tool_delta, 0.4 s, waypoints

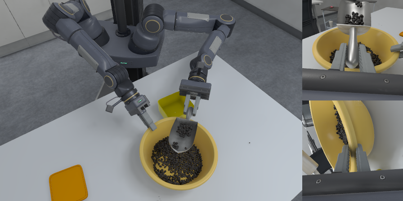R -6 690 407, 57 57 -60, -38 82 42, 11. L 129 636 439, -28 12 -95, -95 9 30, 21. Camera 778, -1 79 61, 100 1 0

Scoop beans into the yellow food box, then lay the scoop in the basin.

R500500500499500500498 L506496474492498502479
